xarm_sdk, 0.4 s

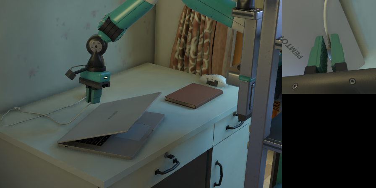R 672 222 95, 0 13 -99, 100 2 0, 10. Camera -383 1295 690, 58 -73 -36, -78 -62 1
arm.set_servo_cartesian([672.2, 222.2, 95.4, 179.9, -7.7, 90.9])
arm.set_gripper_position(93)

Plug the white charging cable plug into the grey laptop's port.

arm.set_servo_cartesian([626.6, 312.3, 89.8, 179.9, -8.0, 98.4])
arm.set_gripper_position(47)
